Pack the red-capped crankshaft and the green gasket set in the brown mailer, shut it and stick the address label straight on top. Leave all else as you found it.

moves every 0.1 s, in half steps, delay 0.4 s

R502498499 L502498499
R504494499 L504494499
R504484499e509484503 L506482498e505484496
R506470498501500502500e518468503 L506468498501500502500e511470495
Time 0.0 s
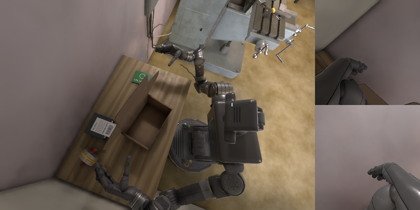C570 R524664379419499441442487580096t515488623i521606624m504606625r487607622l472604602e609739375 L471644242478503597596484522096t515512623i521394624m504394625r487393622l472396602e534713194

R506458498e521456500 L508454498e518456497
R506452498e519448501 L506452498e520448498
R504442499e514440506 L504442499e518438499
R502438499e512438511 L501440498500500500500e516436499
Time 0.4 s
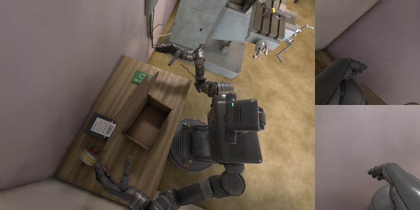C570 R524662379419499441442487580096t515488623i521606624m504606625r487607622l472604602e609738376 L471642242478503598596484522096t515512623i521394624m504394625r487393622l472396602e534712193

R502442499e511440509 L501442498e515438500
R501450498500500500500e513448502 L501452498e517446501
R501452498e512450498 L502454499e517448501
R501454498e512450498 L502454499e517448501
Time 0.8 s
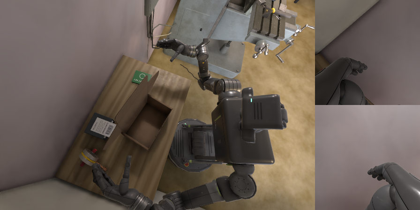C570 R525651379419498441442487580096t515488623i521606624m504606625r487607622l472604602e613728377 L472631242478502598596485522096t515512623i521394624m504394625r487393622l472396602e538701193

R502456499e512452498 L502456499e515450502
R500454500e511450501 L499454498e513450502
R500454500e509450502 L499456498e513450502
R499454498e511450501 L499456498e513450502
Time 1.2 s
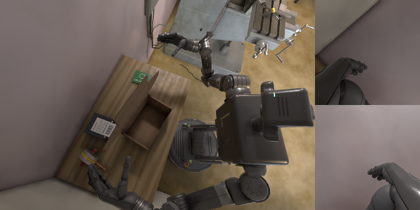C570 R525641379419498441442487580096t515488623i521606624m504606625r487607622l472604602e615717378 L472621242478502598596485522096t515512623i521394624m504394625r487393622l472396602e541689193

R501456498e510452499 L499458498e513452500
R501456498e509452502 L499456498e511450501
R499456498e509452503 L499456498e511452501
R500458500e509452503 L500458500e511454501
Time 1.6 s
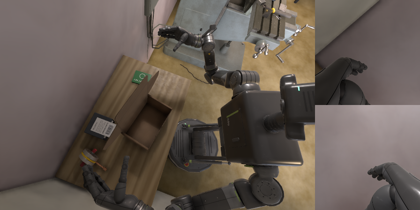C570 R525632379419498441442487580096t515488623i521606624m504606625r487607622l472604602e617706378 L472613242478502598596485522096t515512623i521394624m504394625r487393622l472396602e544679193

R500456500e509452503 L500458500e509454502
R499458498e509452503 L499460498e509454502
R499456498e508450506 L499458498e507452502
R499458498e510452505 L499460498499500498500e507454502
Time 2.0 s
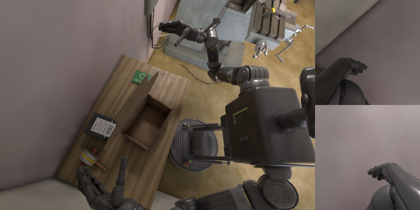C570 R524624379419498441442487580096t515488623i521606624m504606625r487607622l472604602e619697378 L472604242478502598596485522096t515512623i521394624m504394625r487393622l472396602e546669193

R499464498499500498500e513454502 L499466498e509460502
R499472498e518458497 L499474498e513466500
R499482498e516470499 L499484498e508478500
hold
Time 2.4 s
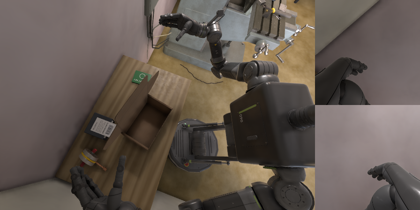C570 R524615379419498441442487580096t515488623i521606624m504606625r487607622l472604602e621687379 L471596242478502598596485522096t515512623i521394624m504394625r487393622l472396602e548660194

hold
hold
hold
hold
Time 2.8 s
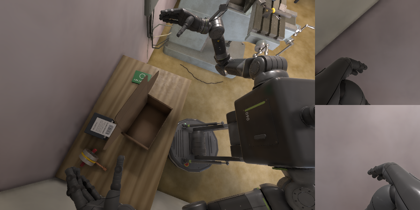C570 R524611379419499441442487580096t515488623i521606624m504606625r487607622l472604602e624679379 L471592242478503598596484522096t515512623i521394624m504394625r487393622l472396602e550653194

hold
Re517488514
Re534474530
R502498499e545464539
Re539466534
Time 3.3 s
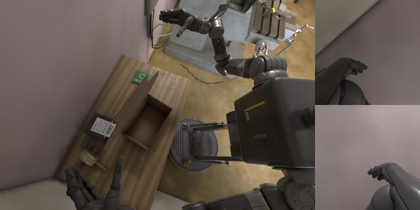C570 R524611379419499441442487580096t515488623i521606624m504606625r487607622l472604602e624679379 L471592242478503598596484522096t515512623i521394624m504394625r487393622l472396602e550653194

hold
hold
hold
hold
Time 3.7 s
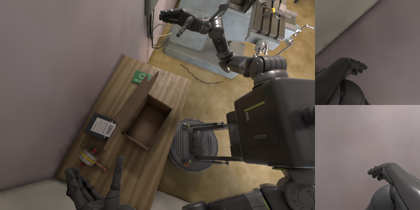C570 R524611379419499441442487580096t515488623i521606624m504606625r487607622l472604602e629674384 L471592242478503598596484522096t515512623i521394624m504394625r487393622l472396602e550653194

Rt500497499i500504498m500502499
Rt499489495i500513494m500508496r500505498l500502499
Rt499482489i500518489m500513492r500509495l499507495
Rt502480486i500522484m500519486r500518488l498515488
Rt502485488m500514489r500519486l498517485
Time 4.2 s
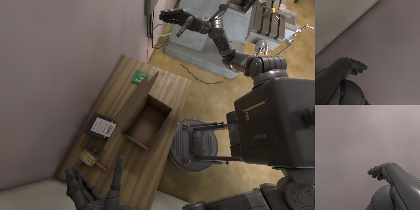C570 R524611379419499441442487580096t515488623i521606624m504606625r487607622l472604602e632672386 L471592242478503598596484522096t515512623i521394624m504394625r487393622l472396602e549653194

Ri500505493m500512490
Rt498497496i500503495m500506495r500508493
Rl499504495
Rt499503502i500497503m500497503r500496503l501497503
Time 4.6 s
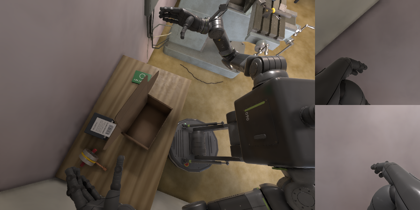C570 R524611379419499441442487580096t515469612i521625614m504622615r487619614l471614596e632672386 L471592242478503598596484522096t515512623i521394624m504394625r487393622l472396602e549653194

R503500503497502497500t500508507i500490508m500490508r500489509l502491509
R503504511493504492500t501511510i500489510m500488510r500488510l502489511
R507510523487506483500t500511508i500488509m500488509r500488509l501489509
R509514531480508477500t500508505i500488508m500488508r500488508l500495504
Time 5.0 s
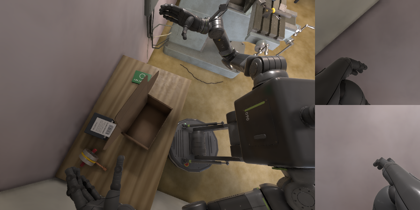C570 R524611379419499441442487580096t514464607i521629607m504630608r487630605l469623586e632672386 L471592242478503598596484522096t515512623i521394624m504394625r487393622l472396602e549653194

R511518536477510471500t500506503i500493504m500495503r500494504l500496503
R510518539476510470500t500504502i500494503m500495503r500495503
R510518541476510468500t500504503m500497502
R510518539474510468500t500504502i501500500m500500501
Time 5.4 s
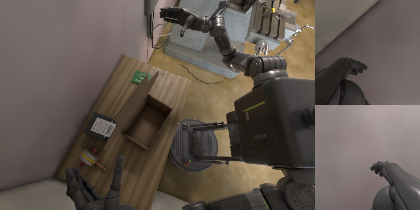C570 R525613383417502444444501583096t515476617i521615619m504616620r487615617l472607600e632671388 L471592242478503598596484522096t515512623i521394624m504394625r487393622l472396602e549653194

R510516539474510470500t500506501i500494502m500496501
R509516537476510470500t500501500i500500501m500499500
R509516537476510470500t500509503i499497501m500496501
R509516537476510468500t501521505i499492502m500494501
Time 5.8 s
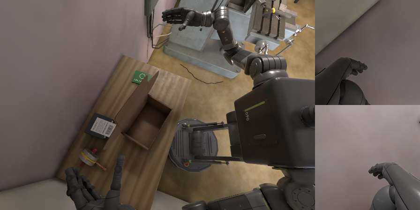C570 R527617391415510449452523584096t515481620i521609622m504611623r487610620l472607601e633667391 L471592242478503598596484522096t515512623i521394624m504394625r487393622l472396602e549653194

R509516537476510468500t501532505i500485503m500491502
R508516535476512468500t500495499i500502500m500502500
R508518533474512470500t500482496i501509497l500501499
R505520532474512470500i500511497
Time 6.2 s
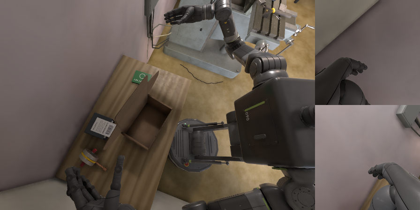C570 R528622399414519452465547581096t515488622i521607623m504608624r487610620l472607601e632660397 L471592242478503598596484522096t515512623i521394624m504394625r487393622l472396602e549653194

R505520530472512471500
R506520525473512473500l500501499
R505522524473514473500
R504526520473514473500
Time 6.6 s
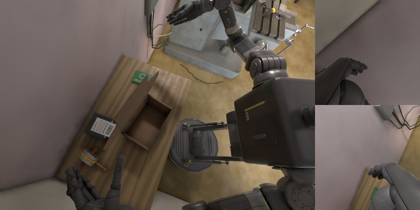C570 R530626407416529454483567573096t515490623i521606624m504608624r487610620l472606601e631652402 L471592242478503598596484522096t515512623i521394624m504394625r487393622l472396602e549653194

R501526516472516475500l499502499
R500528513472516477500
R499528511472518477500
R500530506470518478500l499503498
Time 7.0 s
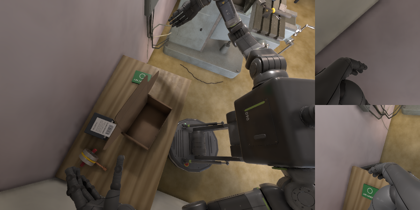C570 R531631412418536455504581559096t515485621i521609623m504609624r487610620l473604602e629644406 L471592242478503598596484522096t515512623i521394624m504394625r487393622l472396602e549653194

R498530501471520479500
R497532497471520479500
R496534493471522481500
R495534489470522484500
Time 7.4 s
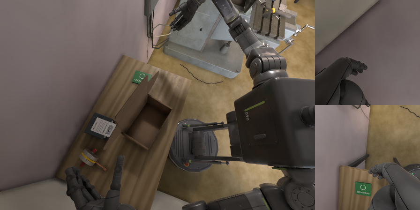C570 R531638416419541457524588540096t515485621i521609623m504609624r487610620l472606601e627638408 L471592242478503598596484522096t515512623i521394624m504394625r487393622l472396602e549653194

R493536483470524484500
R492534479471524486500
R491536476471526486500
R491536471471526488500e500500500
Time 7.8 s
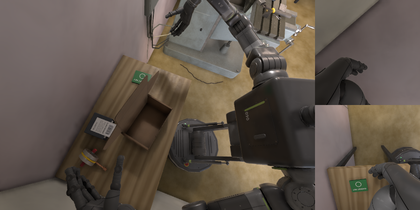C570 R530645415419543460540590516096t515485621i521609623m504609624r487610620l472606601e626635409 L471592242478503598596484522096t515512623i521394624m504394625r487393622l472396602e549653194

R489536470473528487500e502502499
R490536466474528489500
R487536464474528489500
R487536464474528489500
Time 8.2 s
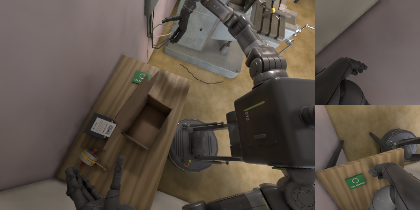C570 R528653412417544466550586490096t515485621i521609623m504609624r487610620l472606601e625635409 L471592242478503598596484522096t515512623i521394624m504394625r487393622l472396602e549653194

R487538464473528487500
R485536463473528487500
R485536463476530488500
R483536465475530487500
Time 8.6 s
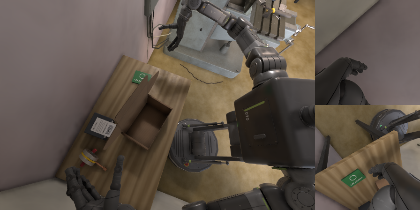C570 R525660405415545474552578464096t515485621i521609623m504609624r487610620l472607601e625636409 L471592242478503598596484522096t515512623i521394624m504394625r487393622l472396602e549653194

R483536463477530486500
R480534466476530484500
R479536465478530484500
R480536466478530484500
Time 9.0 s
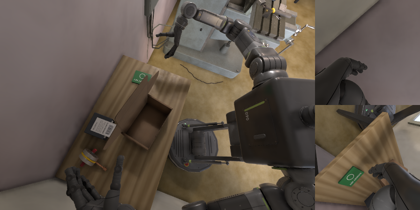C570 R522669399414549483548565441096t515485621i521609623m504609624r487610620l472607601e624639408 L471592242478503598596484522096t515512623i521394624m504394625r487393622l472396602e549653194

R478536467480530483500
R476534468480530481500
R474534468481530479500
R474532468481530479500e465532481
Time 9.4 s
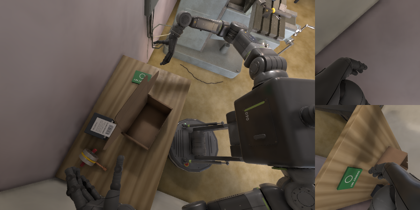C570 R517677393418556493540548422096t515485621i521609623m504609624r487610620l472607601e621642407 L471592242478503598596484522096t515512623i521394624m504394625r487393622l472396602e549653194

R474532470483530478500
R472530471483528478500
R472530475484528475500
R472528475486528473500
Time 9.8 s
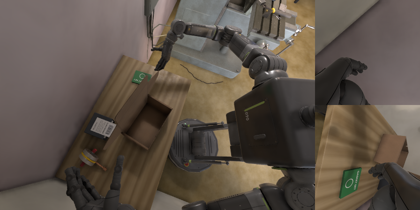C570 R513685387426567501528532409096t515485621i521609623m504609624r487610620l472607601e616646405 L471592242478503598596484522096t515512623i521394624m504394625r487393622l472396602e549653194

R472528475486528473500
R470526476486526473500
R470528476486526473500
R468528478488528472500
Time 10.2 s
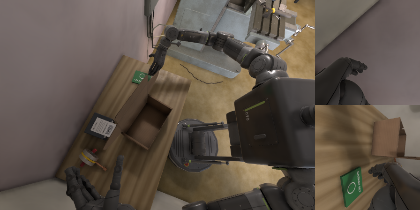C570 R507692382439579506513517402096t515485621i521609623m504609624r487610620l472607601e607652401 L471592242478503598596484522096t515512623i521394624m504394625r487393622l472396602e550653194

R468528476488528472500
R470528478486528475500
R472526477487526477500
R475524480489522478500
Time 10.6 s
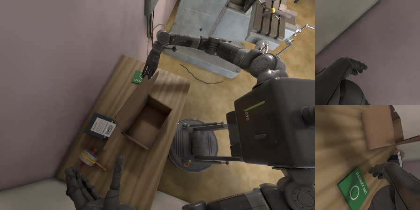C570 R501699377457590507496506400096t515485621i521609623m504609624r487610620l472607601e597655396 L471592242478503598596484522096t515512623i521394624m504394625r487393622l472396602e550652194

R481516487493514485500
R489510493495510491500
R497502497
hold
